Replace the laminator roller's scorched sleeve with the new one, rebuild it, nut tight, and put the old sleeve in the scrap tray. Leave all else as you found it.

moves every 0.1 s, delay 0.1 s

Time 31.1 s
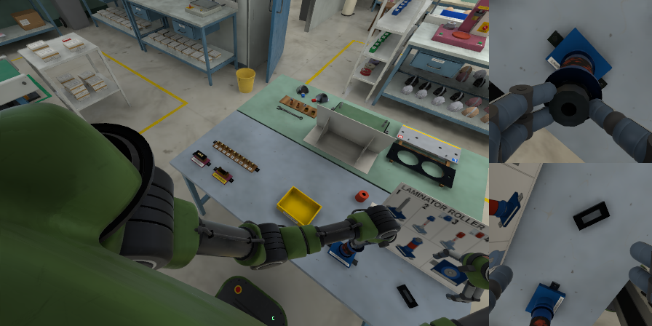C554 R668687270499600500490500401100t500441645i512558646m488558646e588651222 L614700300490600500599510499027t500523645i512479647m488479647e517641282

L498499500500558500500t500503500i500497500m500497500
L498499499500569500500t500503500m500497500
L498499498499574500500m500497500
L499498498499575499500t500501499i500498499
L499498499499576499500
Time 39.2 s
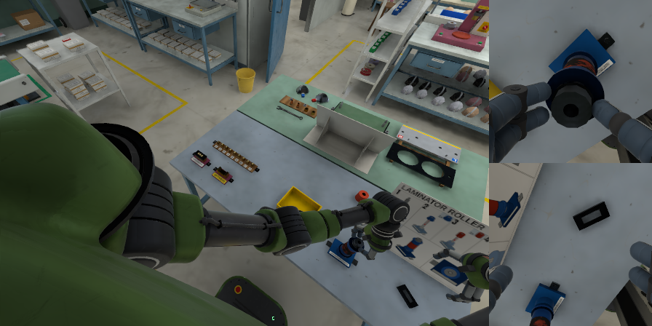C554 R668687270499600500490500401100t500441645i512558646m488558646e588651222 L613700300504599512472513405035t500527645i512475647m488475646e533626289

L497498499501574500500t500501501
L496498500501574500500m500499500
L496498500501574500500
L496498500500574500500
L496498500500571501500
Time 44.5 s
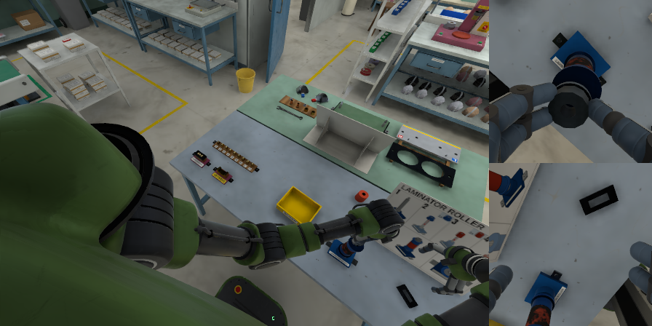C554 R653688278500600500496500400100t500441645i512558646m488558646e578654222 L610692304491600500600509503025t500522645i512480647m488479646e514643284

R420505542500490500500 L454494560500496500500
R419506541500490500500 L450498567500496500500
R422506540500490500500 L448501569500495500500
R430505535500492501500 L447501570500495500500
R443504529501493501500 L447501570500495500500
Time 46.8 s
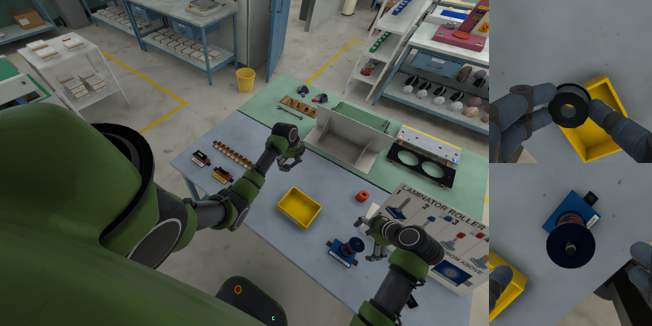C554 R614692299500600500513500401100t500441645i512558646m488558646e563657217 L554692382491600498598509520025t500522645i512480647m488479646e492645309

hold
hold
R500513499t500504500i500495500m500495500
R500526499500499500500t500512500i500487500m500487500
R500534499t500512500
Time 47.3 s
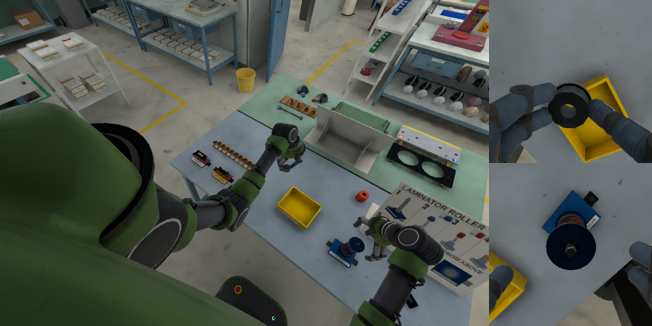C554 R614695299500600500513500401091t500445646i512553646m488553646e562657216 L554692382491600498598509520025t500522645i512480647m488479646e492646309

R500534499t500512500i500487500m500487500
R499532499t500512500i500488500m500488500
R499529499t500512500i500488500m500488500
R499520499t500512500i500488500m500488500
R500510499500500499500t500512500i500488500m500488500
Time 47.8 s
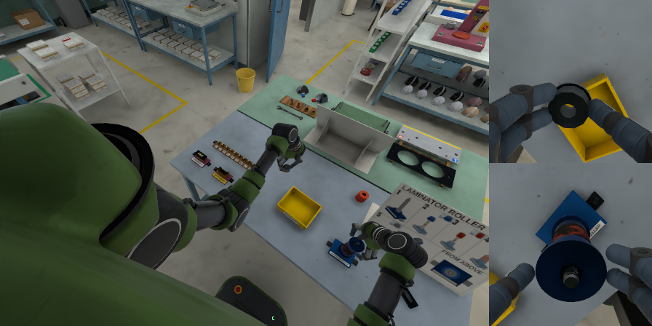C554 R614708299500600500513500401054t500464646i512535646m488535646e561658215 L554692382491600498598509520025t500522645i512480647m488479646e492646309

Rt500504500i500497500m500497500
Rt500511497i500492498m500492498
Rt500519493i500487496m500486496 Lt500486496
Rt500523492i500484495m500483495
Rt500520494i500486497m500484496
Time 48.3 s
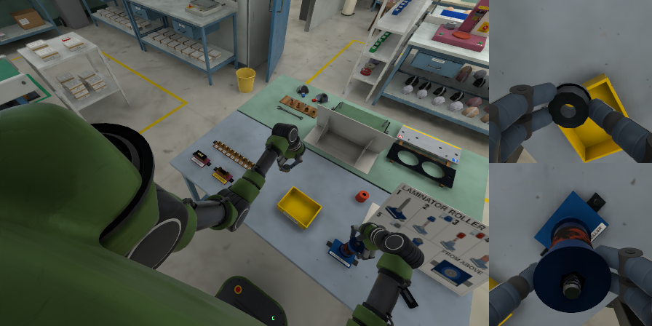C554 R614709299500600500513500401039t500472644i512527645m488529646e561658215 L554692382491600498598509520025t500522645i512480647m488479646e492646309

R499499498t500520494i500484496m500482495
R499492498t500519495i500485497m500483496
R499479498
R499465499t500518495i500486497 Lt500487496i500511497
R500457499m500485496 Lm500511496
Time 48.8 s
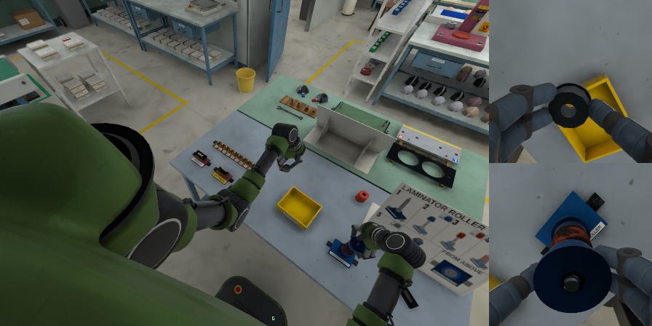C554 R614704299501600500513500401039t500472644i512527646m488528646e561658215 L553692382491600498598509520025t500522645i512480647m488479646e492646309

R506457499500502500500t500517495i500487496
R517461498500505500500t500516496i500488497m500486497 Li500510496
R532478497500509501500t500515496
R548500497500513500500
R558524496500516500500
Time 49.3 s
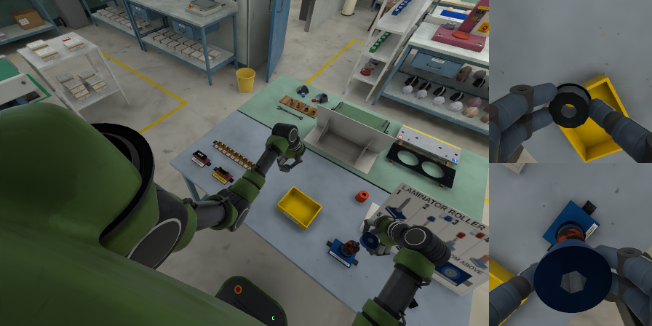C554 R623692299500600500505500400039t500472644i512527646m488529646e566657219 L554692382491600498598509520025t500522645i512480646m488480646e492646309

R562539495500517500500t500514497 L500499499
R556550495500516500500i500489497
R546559495500513499500
R533567496500510499500
R519573497t500514497m500487497
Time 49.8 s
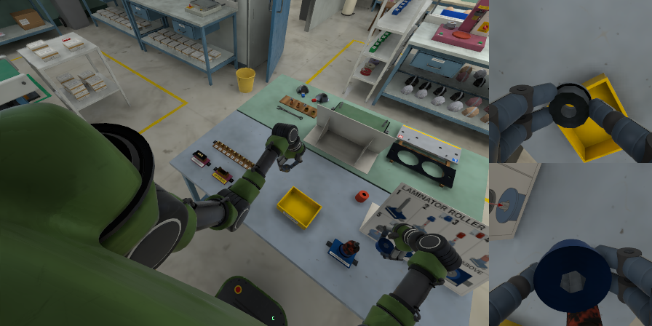C554 R645715298499600500484500401039t500471645i512527646m488528646e575655225 L553692382491600498598509520025t500522645i512480646m488480646e491646309

R508573498t500513497
R502566498m500488497
R499552498i500490497
R498537499
R498523499
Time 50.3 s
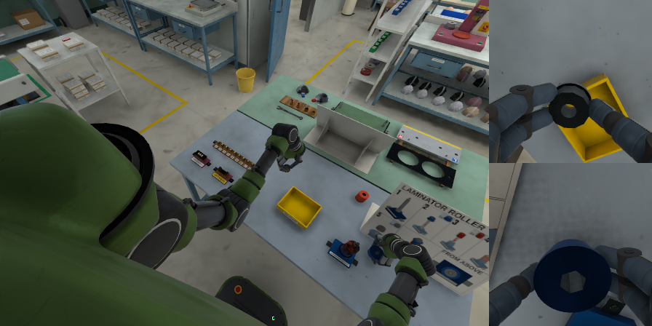C554 R646738297500600500483500402039t500471645i512527646m488529646e580653228 L553692382491600498598509520025t500522645i512480646m488480646e491646309

hold
hold
hold
hold
hold
Rt500506499i500495499m500494499
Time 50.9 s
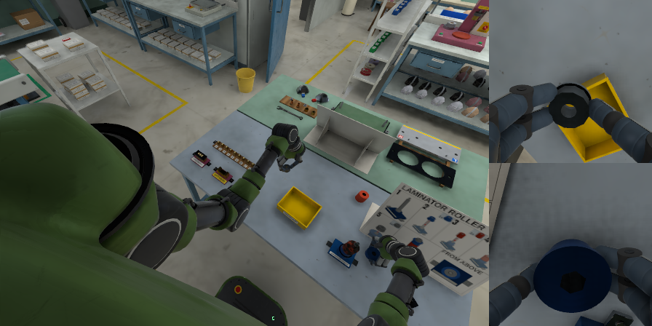C554 R646740297500600500483500402039t500471645i512527646m488529646e581652229 L554692382491600498598509520025t500522645i512480646m488480646e492646309

R499499499t500499500i500500501m500500501
Rt500498500i500501500m500501500
R499498499t500498500i500503500m500503500
Rt500497500i500504500m500504500
R499494499t500492500i500509500m500508500
R499482499t500482500i500516500m500515500
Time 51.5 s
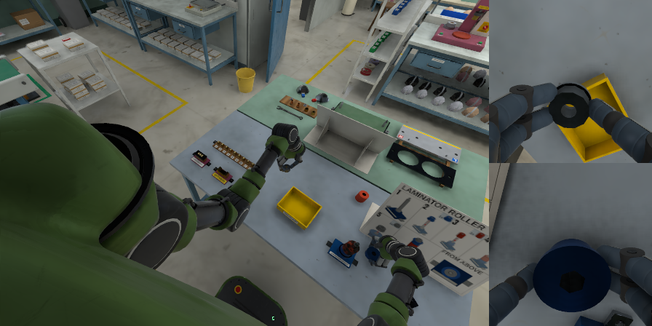C554 R646740297500600500483500402047t500467645i512531646m488532647e580653229 L554692382491600498598509520025t500522645i512480646m488480646e492646309

R499466500t500477500i500523500m500522500
R499448500t500483500
R498434500500500499500t500491500
R493427499500499497500 Lt500486495m500512495
R484426499499498493500
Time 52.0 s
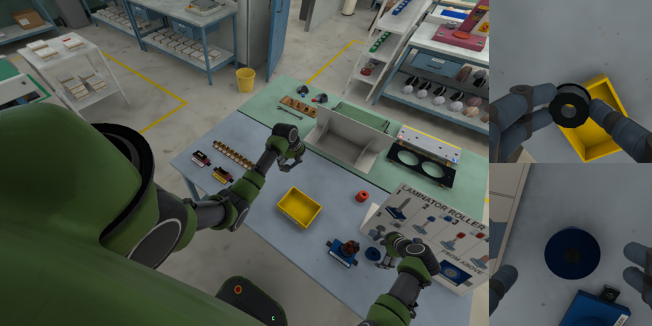C554 R646720298501600500483501401093t500444645i512554646m488555647e575654225 L553692382491600498598509520025t500522645i512480646m488480646e492646309

R466435500498495485500
R448448501498491477500
R432463502498488470500 Lt500484495i500512497m500513496
R426474501498487467500
R431482501498488469500
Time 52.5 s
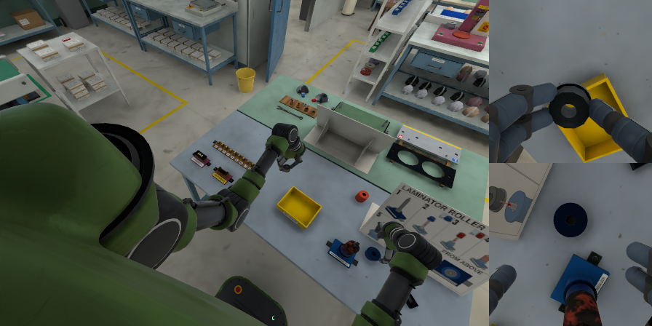C554 R630701298527596499493501400094t500444645i512555646m488555647e558658211 L553692382491600498598509520025t500522645i512480646m488480645e492646309

R444487501499489474500 Li500512496
R464492501499493483500
R482496500500496491500 Lt500486495i500511496m500512496
hold
hold
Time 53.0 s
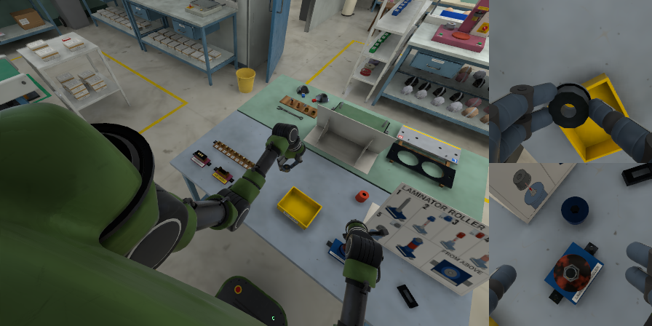C554 R614696299553585502504500400094t500444645i512555646m488555647e553658200 L554692382491600498598509520025t500522645i512480647m488479646e492645310

hold
hold
R498516499t500509500i500491500m500492500
R498533500t500512500i500487500m500489500
R499543500t500512500i500488500m500489500
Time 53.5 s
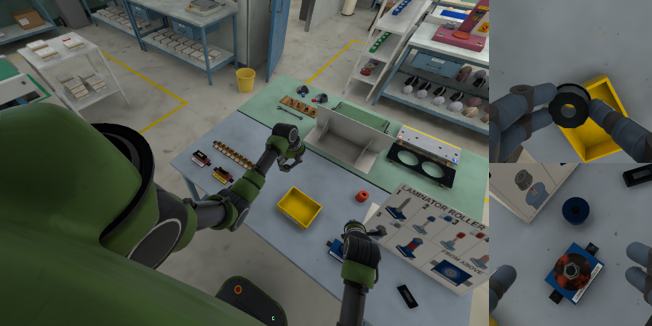C554 R613698299553585502504500400086t500448645i512551646m488552647e553657200 L554692382491600498598509520025t500522645i512480646m488479646e492646309

R499543500t500512500i500488500m500488500
R499539500t500512500i500488500m500488500
R499535499t500512500i500488500m500488500
R499524499t500512500i500488500m500488500
Rt500503500i500498500m500497500
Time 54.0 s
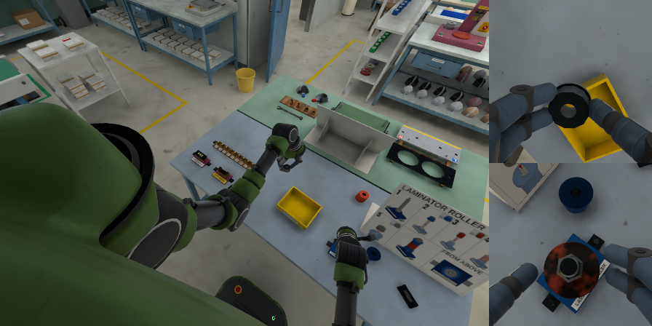C554 R613715299553585502504500400050t500467646i512533647m488534647e553658200 L554692382491600498598509520025t500522645i512480646m488479646e492646309

Rt500511497i500491498m500491498
Rt500518494i500485496m500486496
Rt500522493i500482496m500484496
Rm500485496
Rt500519494i500483496
Rm500486497
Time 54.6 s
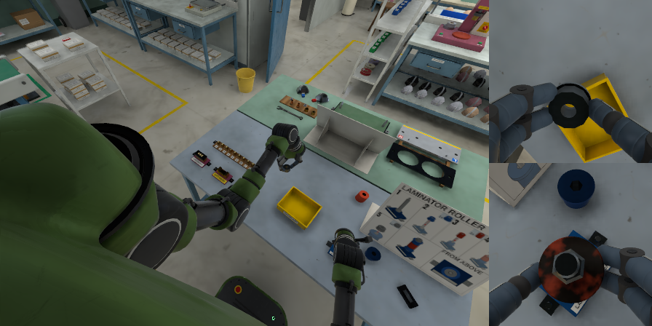C554 R613717299553585502504500400040t500472644i512529646m488528646e553658200 L554692382491600498598509520025t500522645i512480646m488479646e492646309

R499491499t500517495i500484496m500487497
R499475499
R499458499i500485496m500488497
R499446499t500516495
R499441499
R499439500t500516496
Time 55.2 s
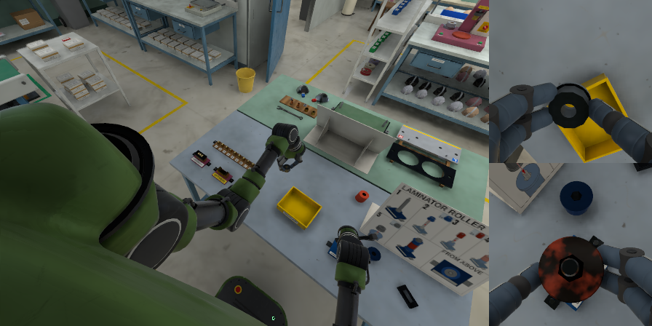C554 R613705299553585503504500400040t500472644i512529646m488528646e552657199 L554692382491600498598509520025t500522645i512480646m488479646e492646309

R492449508500496500500
R480469522500490500500
R468493537500484500500
R458515548500480500500
R454527554500478500500
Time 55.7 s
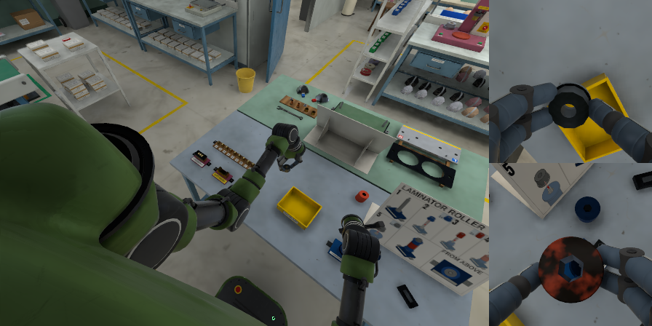C554 R607691307553585508516500401040t500472645i512529646m488528646e555658204 L554692382491600498598509520025t500522645i512480646m488479646e492646310

R451534555500477500500
R451535556500476501500
R450536556500476501500t500515496i500486497m500489498
R451536556501476501500
R451537556501476501500
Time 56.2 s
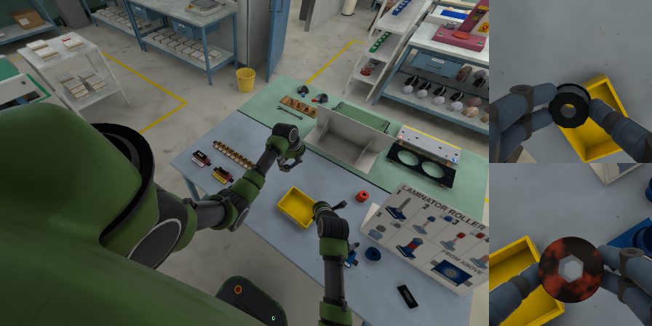C554 R586706333547585525549499413040t500472645i512529646m488528646e557658217 L554692382491600498598509520025t500522645i512480646m488479646e492646309

R455534552501477501500
R461528544501481501500
R472520532501486501500t500514496
R483511518m500490497
Ri500487497
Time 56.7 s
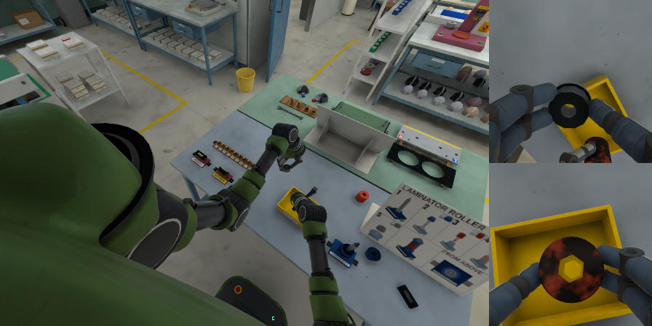C554 R572717349539585535568500426040t500472645i512529646m488528646e557655231 L554692382491600498598509520025t500522645i512480646m488479646e492646309

hold
hold
hold
hold
hold
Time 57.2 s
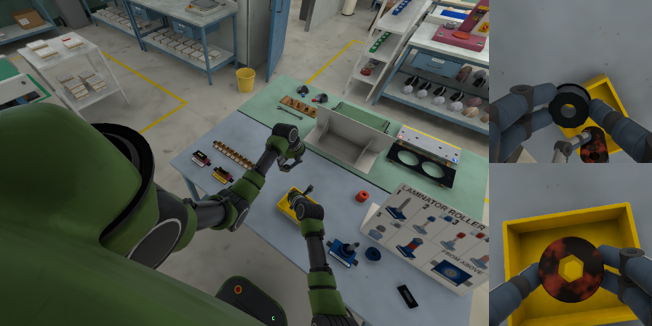C554 R571718350538585537569500428040t500472645i512529646m488528646e557655231 L554692382491600498598509520025t500522645i512480646m488479646e492646309

R501499499
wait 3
R500514501
R500528503
R500539503
R500541501
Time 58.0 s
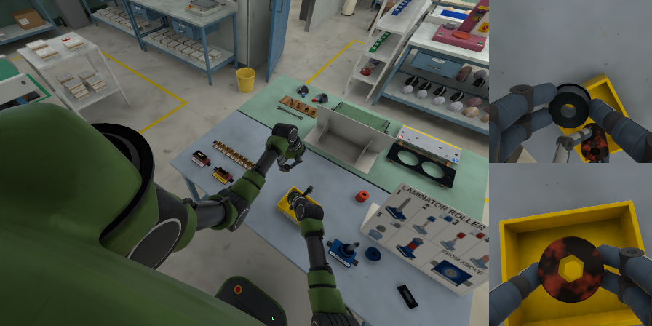C554 R571723351538585536569500428040t500472645i512529646m488528646e558654235 L554692382491600498598509520025t500522645i512480646m488479646e492646309

R500533499
R500525498i500486496m500489497
R500513498
hold
hold
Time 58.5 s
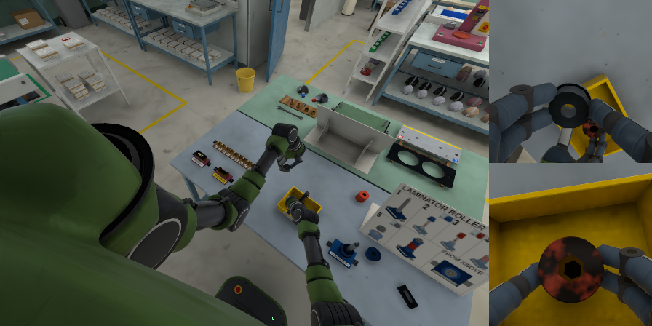C554 R571734351538585537569500428040t500472645i512529646m488528646e558653238 L554692382491600498598509520025t500522645i512480646m488479646e492646309

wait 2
Rt500512497i500489497m500492498
Rt500504499i500496499m500497499
R500499498t500499500i500501500m500501500
R500496498t500498500i500502500m500502500
R500483499t500497500i500503500m500503500
R500468499t500496500i500504500m500504500
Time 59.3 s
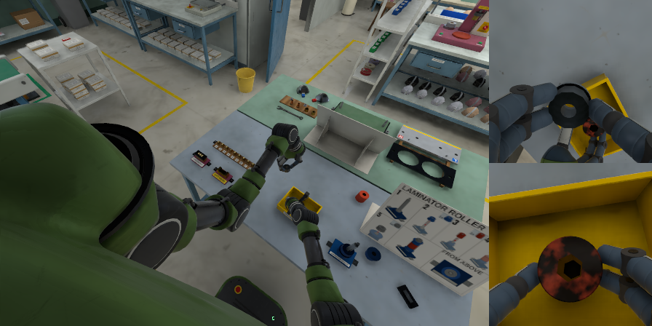C554 R571734351538585536569500428045t500469645i512531646m488530646e558653238 L554692382491600498598509520025t500522645i512480646m488479646e492646309

R504453500500501499500t500487500i500512500m500512500
R512448501500503499500t500480501i500519501m500520501
R532459505500510500500t500480500i500519500m500520500
R553476509500516500500t500487500i500513500m500514500
R568490513500521500500
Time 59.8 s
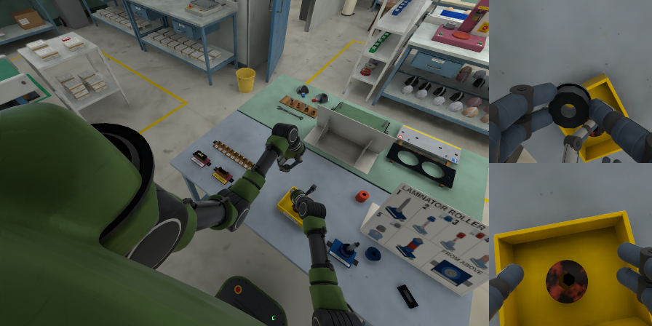C554 R582717354542585532561500420089t500446645i512552647m488552647e559654236 L554692382491600498598509520025t500522645i512480646m488479646e492646309

R576499514500523500500
R578501515500524499500
R579502514500524499500
R578501513500524499500
R576501512501523499500
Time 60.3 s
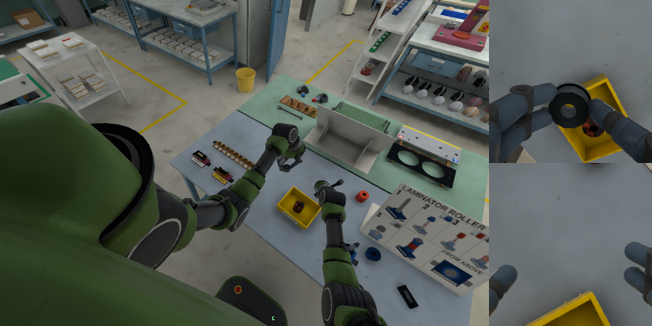C554 R610718359549585518535500406091t500445645i512553647m488554647e567647251 L554692382491600498598509520025t500522645i512480646m488479646e492646309

R566500511501520499500
R554500509501516500500
R534499505500510500500
hold
hold
